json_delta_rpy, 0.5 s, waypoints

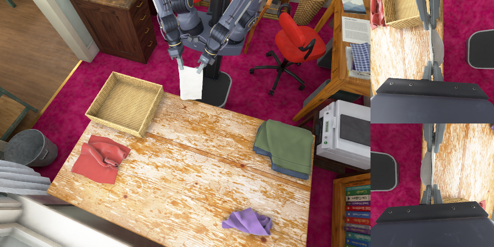R 487 -58 1049, 27 31 -91, 94 13 32, 6. L 485 44 1050, 28 -31 -91, -94 13 -33, 5. Base. Camera 1133 221 1837, -38 -17 -91, -33 94 -4

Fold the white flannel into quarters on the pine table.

{"right": {"position": {"x": 0.0, "y": -0.2, "z": 0.1}, "grip": 0.06}, "left": {"position": {"x": -0.1, "y": 0.2, "z": 0.0}, "rotation": {"roll": 0.1, "pitch": 0.2, "yaw": 0.0}, "grip": 0.00}, "base": {"forward": -0.1, "left": 0.0, "turn_left": 0.0}}
